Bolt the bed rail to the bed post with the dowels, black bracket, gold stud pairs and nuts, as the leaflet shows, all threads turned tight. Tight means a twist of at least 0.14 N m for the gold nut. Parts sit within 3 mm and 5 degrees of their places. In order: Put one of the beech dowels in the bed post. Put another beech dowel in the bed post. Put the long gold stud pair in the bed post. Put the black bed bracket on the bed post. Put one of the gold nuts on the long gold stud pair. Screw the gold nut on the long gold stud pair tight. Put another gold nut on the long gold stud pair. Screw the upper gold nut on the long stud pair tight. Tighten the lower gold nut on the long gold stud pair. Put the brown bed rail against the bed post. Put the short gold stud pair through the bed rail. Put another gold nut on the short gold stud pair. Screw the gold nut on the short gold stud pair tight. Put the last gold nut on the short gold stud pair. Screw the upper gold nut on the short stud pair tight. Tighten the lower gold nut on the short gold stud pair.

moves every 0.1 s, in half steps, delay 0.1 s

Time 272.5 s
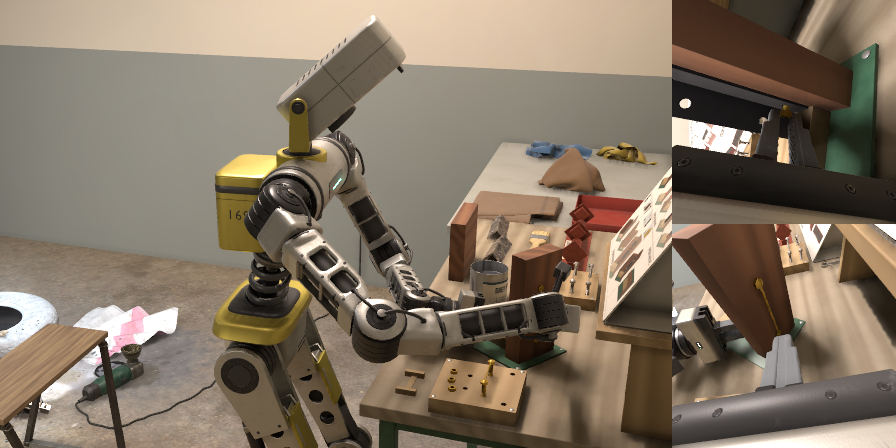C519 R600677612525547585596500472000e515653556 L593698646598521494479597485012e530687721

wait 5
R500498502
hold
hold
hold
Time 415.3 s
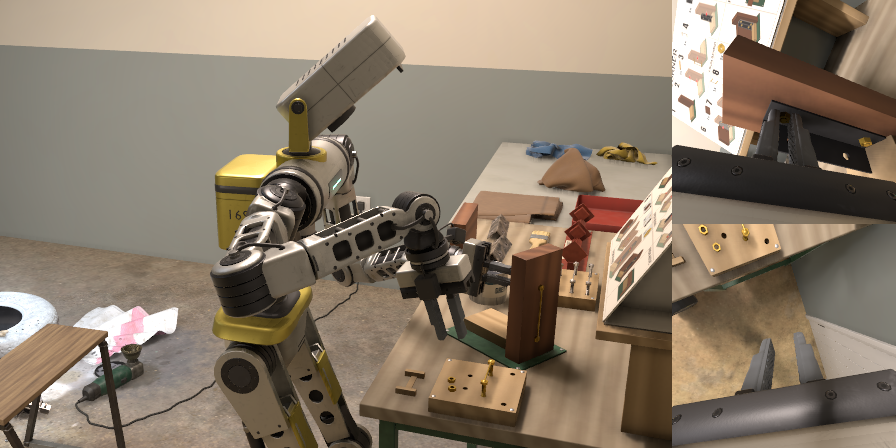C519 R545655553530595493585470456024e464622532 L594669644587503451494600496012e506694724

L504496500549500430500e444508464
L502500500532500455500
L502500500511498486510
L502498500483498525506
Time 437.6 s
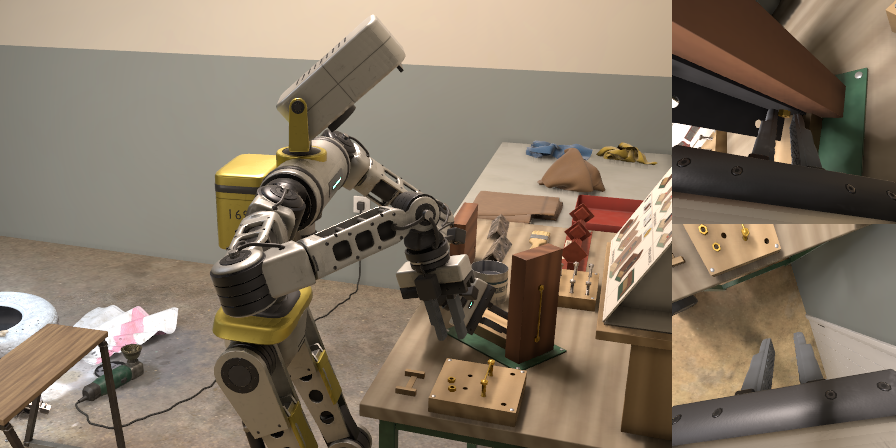C519 R545655553530595493585470456024e464621532 L594698644586550487449578464016e556664722

L504508500470500545500
L502506500481500527500
L504504500492500510491
hold
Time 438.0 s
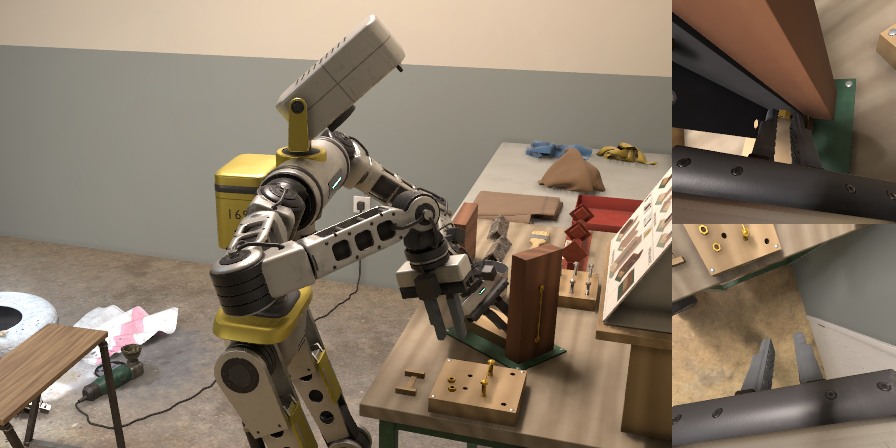C519 R545655553530595493585470456024e464621532 L594699644571566476432556453016e556663729

hold
hold
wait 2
L504506500513500483500
L504506500525500465500
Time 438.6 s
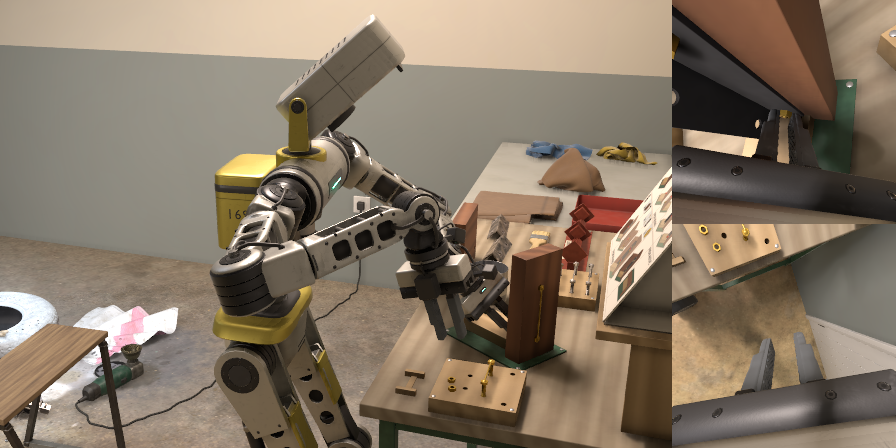C519 R545655553530595493585470456024e464621532 L594699644571567476432555452012e556662730

L504504500530500459500e504506460
L504504498528500461500
L504504498521502473500
hold
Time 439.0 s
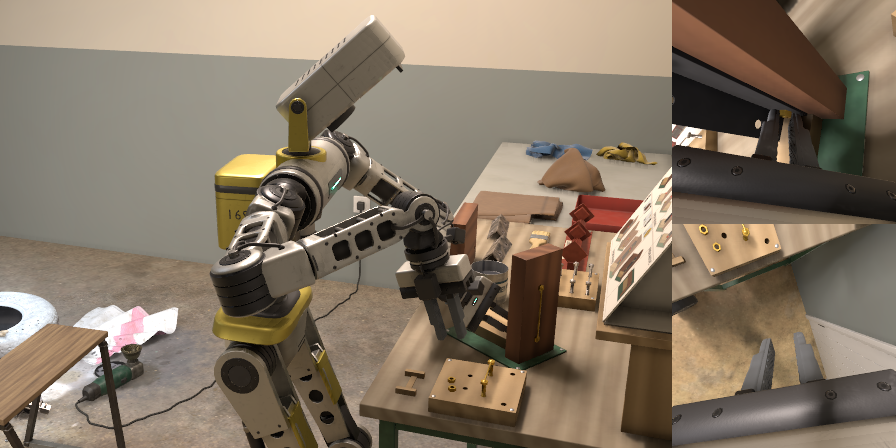C519 R545655553530595493585470456024e464622532 L594699645586549488450579464013e556664723

hold
L502502500500500500500
hold
hold
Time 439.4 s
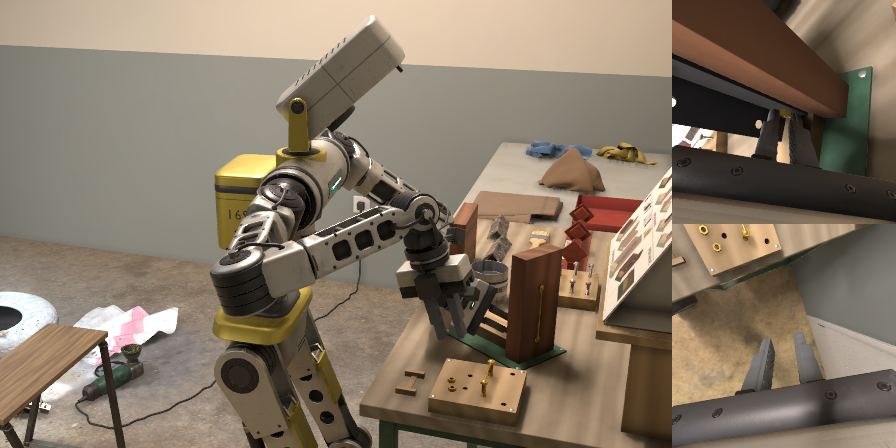C519 R545655553530595493585470456024e464622532 L594699645588546489453582466013e556664722

hold
L500500500500500500500
hold
hold
hold
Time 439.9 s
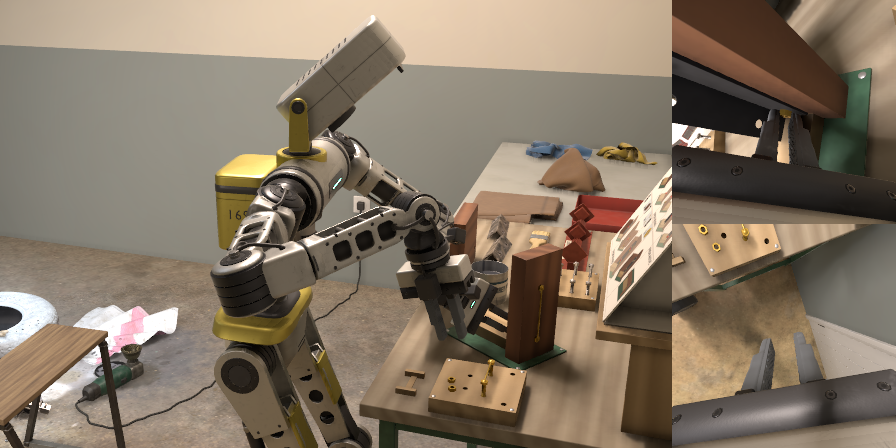C519 R545655553530595493585470456024e464622532 L594699645587547488452581465012e556664722

L500500500502500498510
L500500500502500498506
hold
L500506502
L496504504504502498500
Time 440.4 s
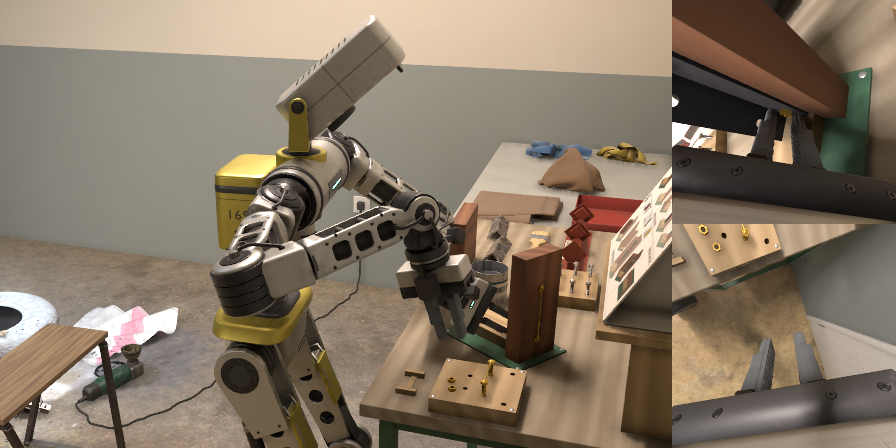C519 R545655553530595493585470456024e464622532 L594698645588546489453581466018e556664722

L486498509
L473488515
L469480515
L472480511
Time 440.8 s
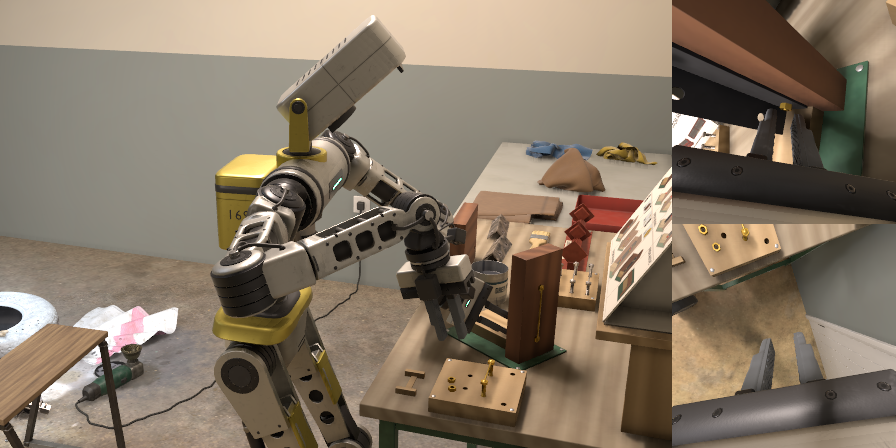C519 R545655553530595493585470456024e464622532 L591697646588546489453582468018e556664723

L482488507
hold
L498498500
hold
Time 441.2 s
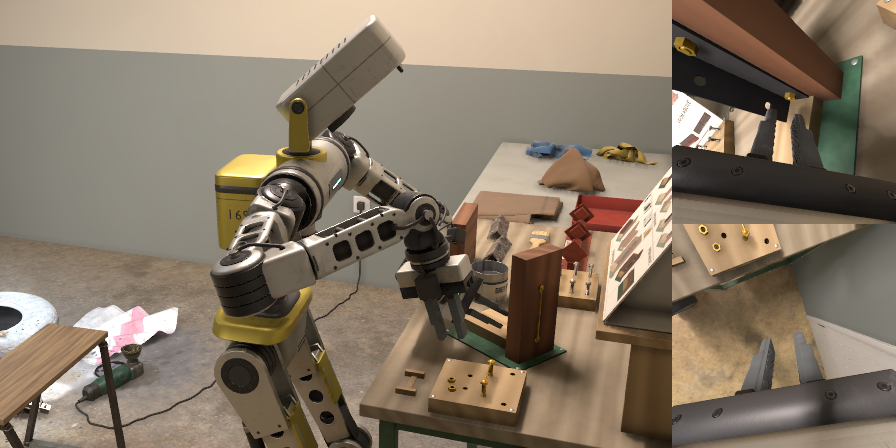C519 R545655553530595493585470456024e464622532 L587694648588546489453582468018e555665725

hold
hold
L501490526500500500540
L502478558498498500540
L506466594496496502523e498466592
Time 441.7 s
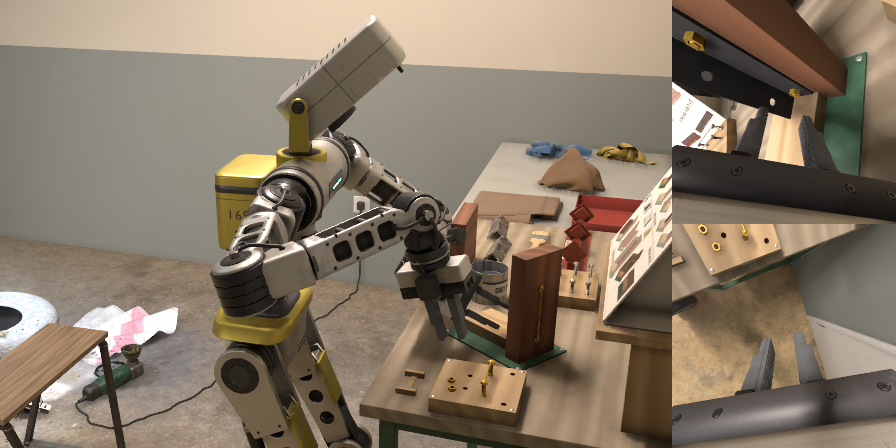C519 R545655553530595493585470456024e464622532 L587693652588546489453582467053e555664726

L507456616494494504500e489450617
L511452626490492506500e473440629
L517452627486488509500e455432630
L523454627481482513500e441424625
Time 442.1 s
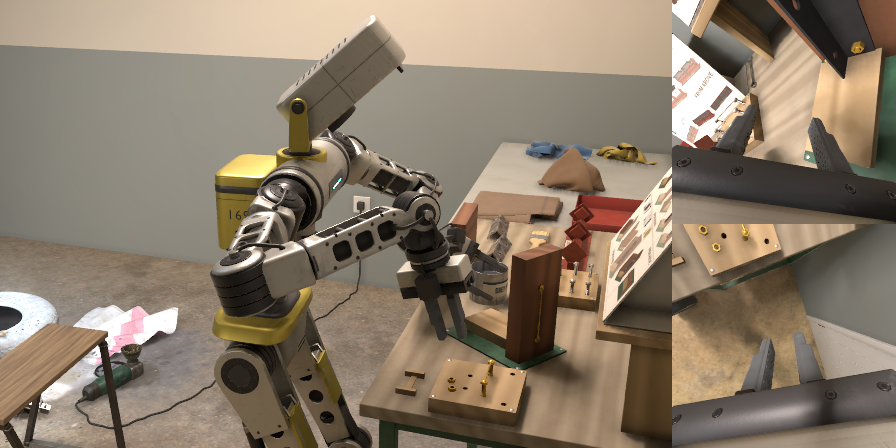C519 R545655553530595493585470456024e464622532 L588684676587548490452578460060e552654750

L527456627475474517500e431418611
L523454627469466521500e422414597
L517450625463458524500e415414582
L505450624457448526500
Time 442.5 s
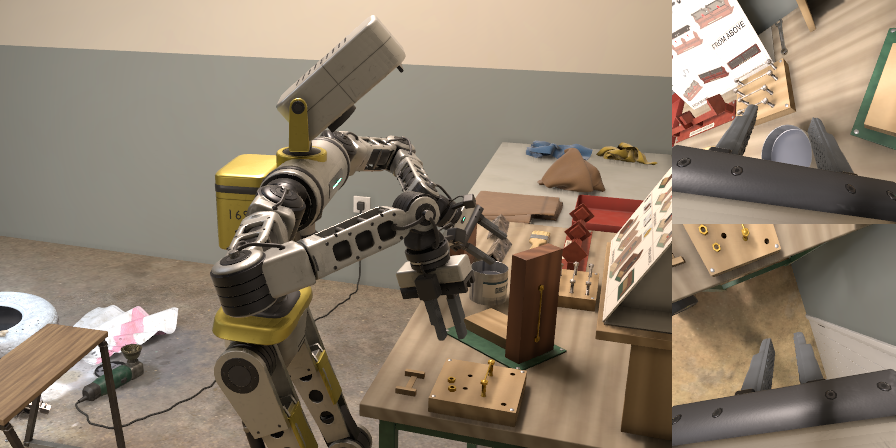C519 R545655553530595493585470456024e464622532 L593674704581559497453561436060e537637774

L493450618455438528500
L481456609455430528500
L474464597455426528500
L472474585459422526500
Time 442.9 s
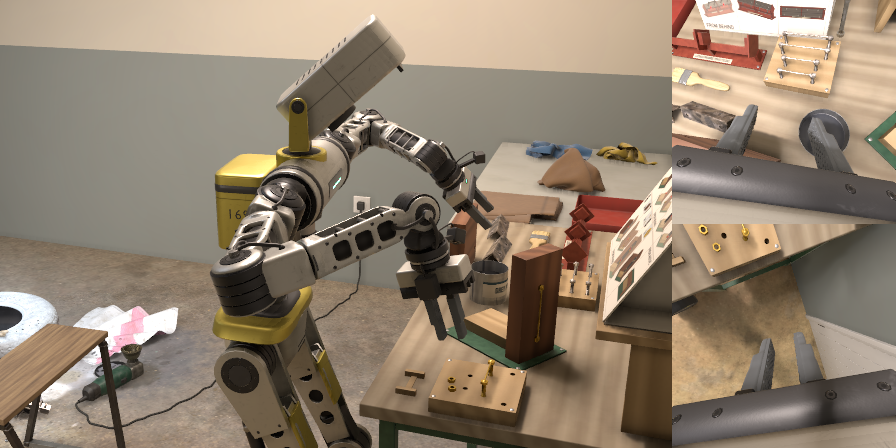C519 R545655553530595493585470456024e464621532 L591663728566574509483527405060e519622785

L473480577463418524500
L477486571469416521500
L481490567473414517500
L485496565479412515500
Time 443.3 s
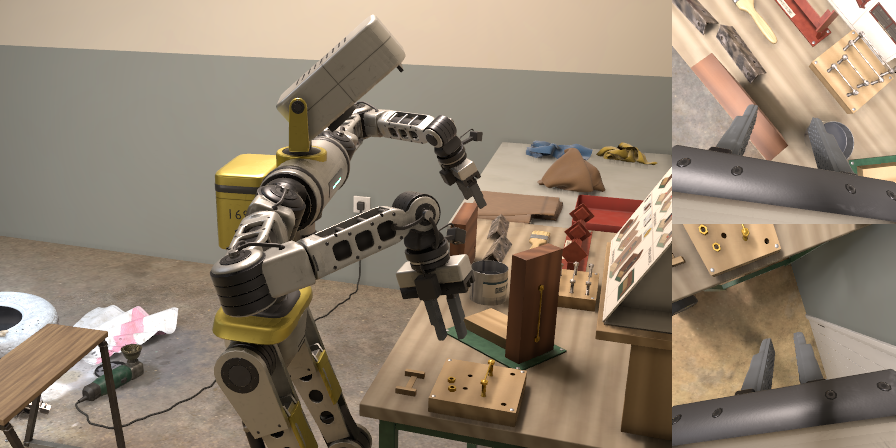C519 R545655553530595493585470456024e464621532 L585659745544588521541502409060e513618787

L489502563485410513500
L490510556488416510500
L492520548494426508500
L493524532498450504500
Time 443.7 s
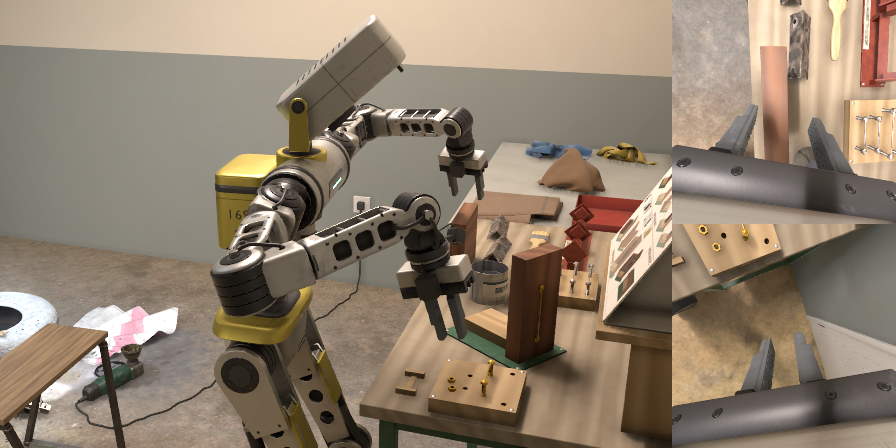C519 R545655553530595493585470456024e464621532 L583660757519593530587498451060e516619786

L497524516500474502500
L498516506
L500506500500498500500
hold
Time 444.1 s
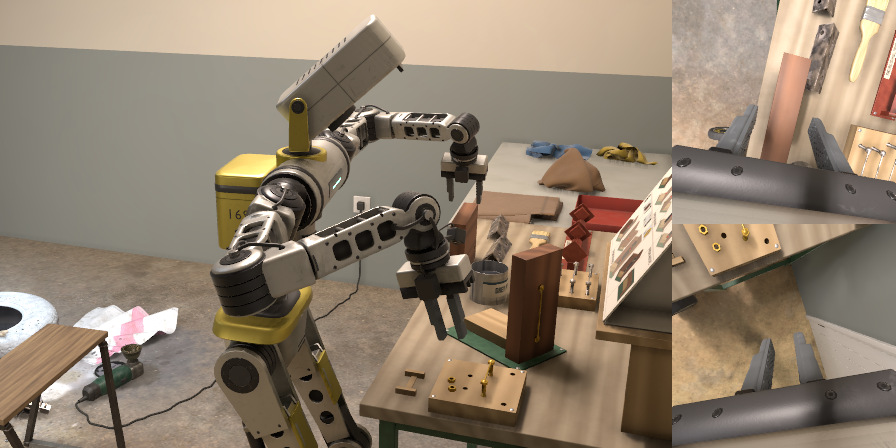C519 R545655553530595493585470456024e464621532 L582664761511594533595500468060e518620785

hold
hold
L502514500
L504528500500502500500
L504546502
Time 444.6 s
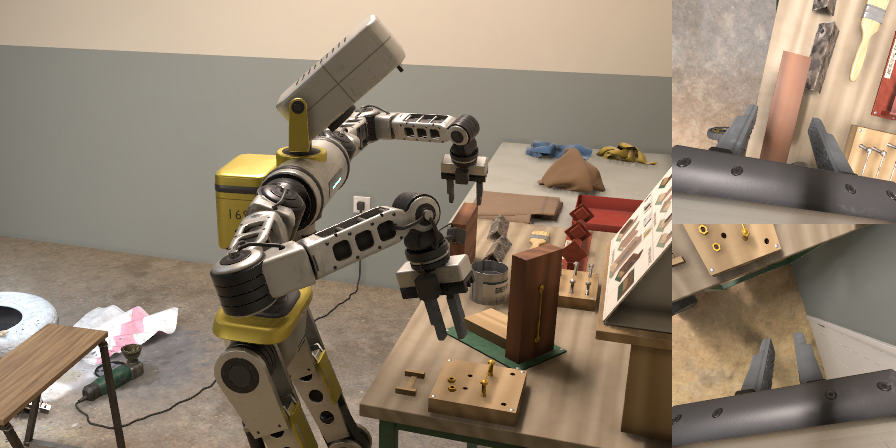C519 R545655553530595493585470456024e464621532 L582666760511594533595500467060e518620785

L504558502500502500500
L502562502
L500558500
L500548500
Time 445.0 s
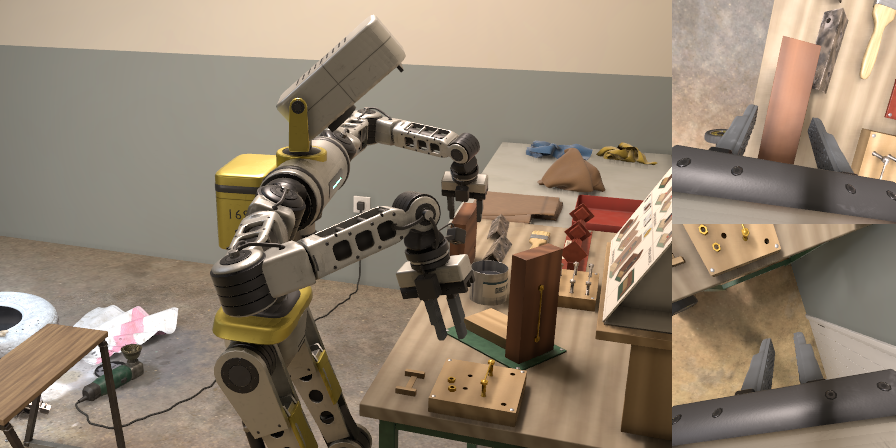C519 R545655553530595493585470456024e464621532 L583678761512594533594500466060e518621785

L500540500
L500528500
L500518500
hold
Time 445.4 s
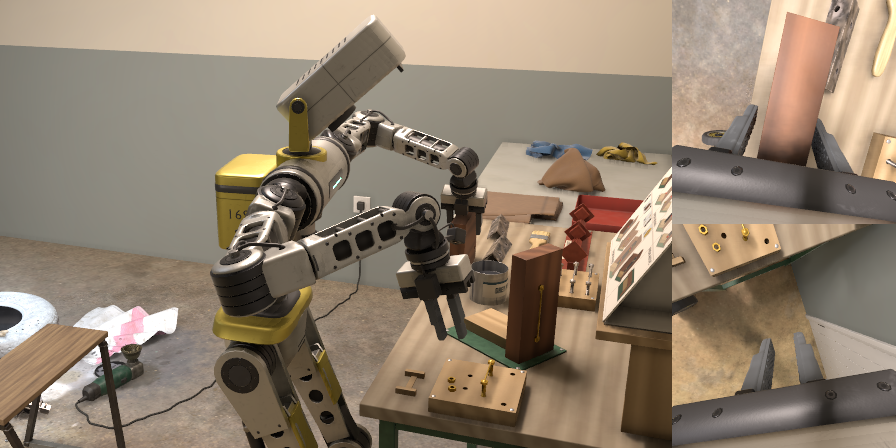C519 R545655553530595493585470456024e464621532 L583686761512594533594500466060e519622785

L500502500
L500500500500500500460
L500500500500500500460
L500500500500500500460
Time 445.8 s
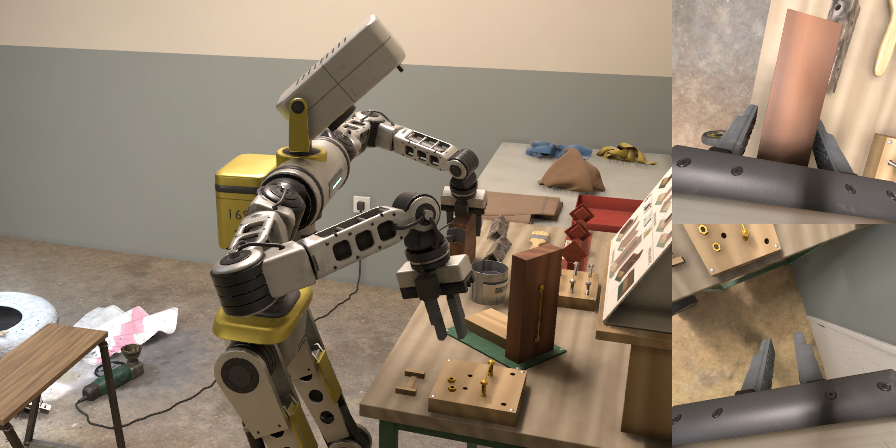C519 R545655553530595493585470456024e464621532 L583686761512594533594500466044e519623785

L500500498500502500463
hold
hold
L500500500
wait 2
L500486500
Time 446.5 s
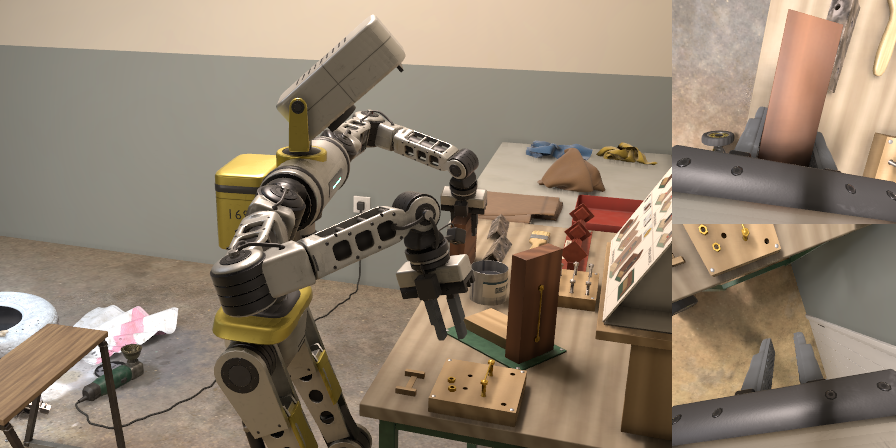C519 R545655553530595493585470456024e464621532 L583686761512594533594500466038e519623785

L500468498
L502442496498502500500
L499424488498508502500
L501414470496524506500
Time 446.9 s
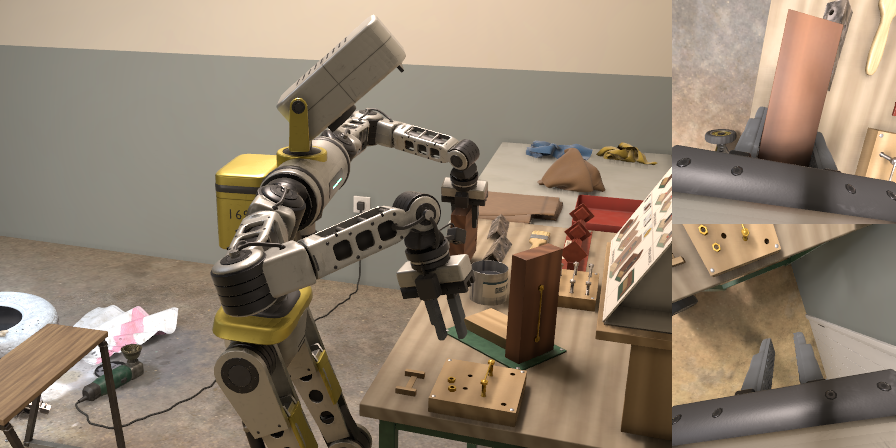C519 R545655553529595493585470456024e464621532 L583679760512594531593501464038e518622785

L502414446494544510500
L501422422491562512500
Re500502500 L500434406489572512500e543506482
L500448394488580510500e551504480
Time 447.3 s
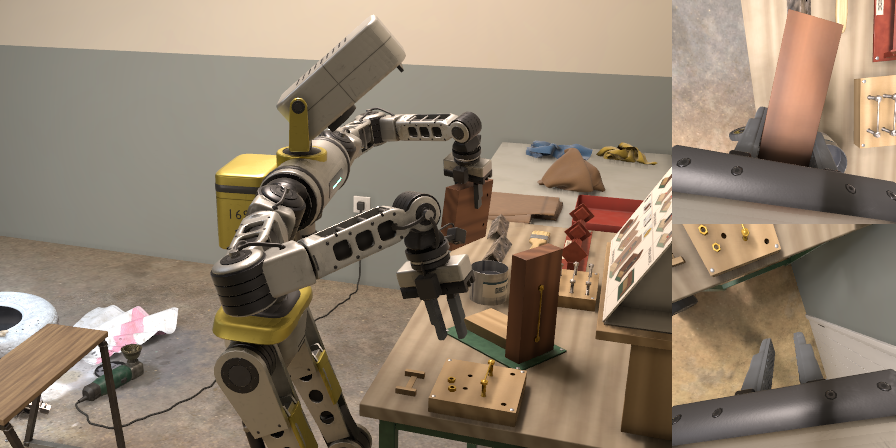C519 R545655553530595493585470456024e464621532 L583662747514597521574504433038e522622784

L501460386490586508500
L501474382490588506500
L501484382490588502500
L499496382490588498500
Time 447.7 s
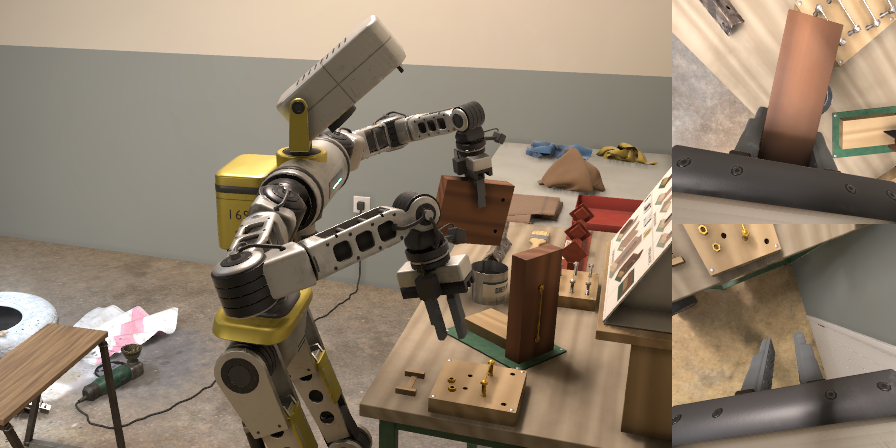C519 R545655553530595493585470456024e464622532 L583655723516599504519501402038e534624778

L499506382490586494500
L501518382490584490500
L503528386492582488500e544520456
L504542394493578486500e538524456
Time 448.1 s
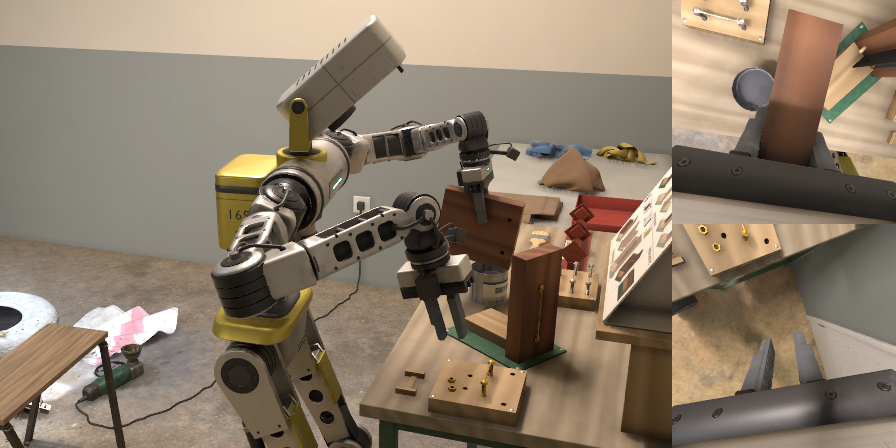C519 R545655553529595493585470456024e464622532 L584658698519597486456496410038e546628769

L506554404493570484500e530534459
L507566422493554486500e521536465
L509566440496538490500e513534475
L508554464498520494500e507526482
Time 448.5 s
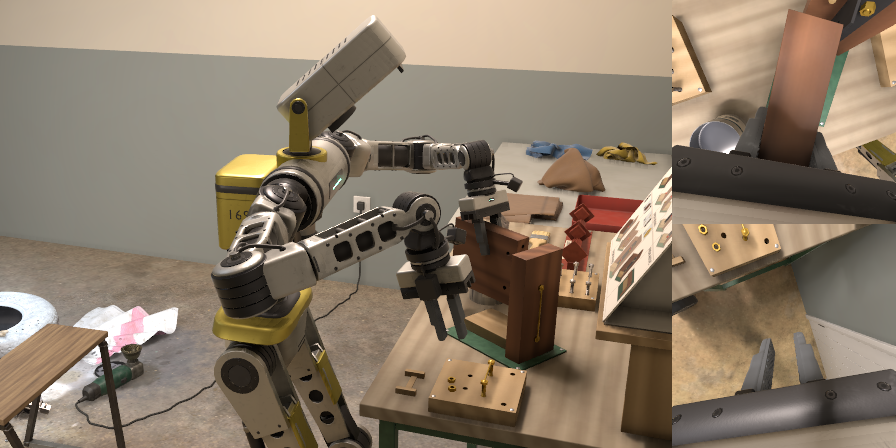C519 R545655553529595493585470456024e464622532 L585671678519594473420499440038e552635761

L505536484500508498500e503516488
L504516496e500508498
hold
hold
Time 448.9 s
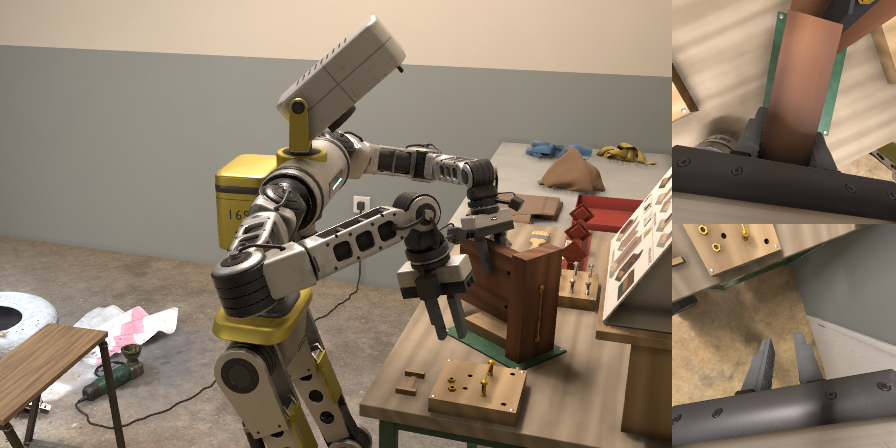C519 R545655553530595493585470456024e464622532 L587678675518594471416500446038e554639758

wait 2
L502498498500498500500
L504500492
L507502484
L511502480
